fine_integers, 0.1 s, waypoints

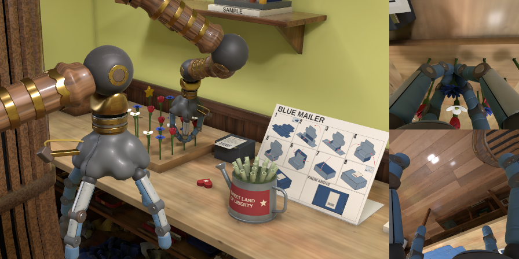R 497 -232 327, 0 0 -100, 0 100 0, 195, tips 0 -110 179, 109 0 179, 0 109 179, -109 0 179. L 62 770 89, -16 12 -98, 48 -86 -18, 6, tips 0 12 179, 13 0 180, 0 -13 180, -13 0 180. Camera 1037 -911 816, -46 82 -34, 87 49 2
49679,-23232,32722,-3,-31398,25,19540,0,-10960,17892,10938,1,17899,2,10938,17899,-10938,2,17899,6215,76983,8885,-28811,-7598,1802,594,0,1220,17940,1275,-8,18008,-4,-1335,17971,-1340,-3,17975

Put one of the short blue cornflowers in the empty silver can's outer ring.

49666,-23269,32723,-12,-31398,11,19540,0,-10955,17894,10935,2,17900,2,10935,17900,-10935,2,17900,6172,76952,8937,-28896,-7589,1792,0,0,815,17856,732,-2,17912,-3,-861,17881,-862,1,17883
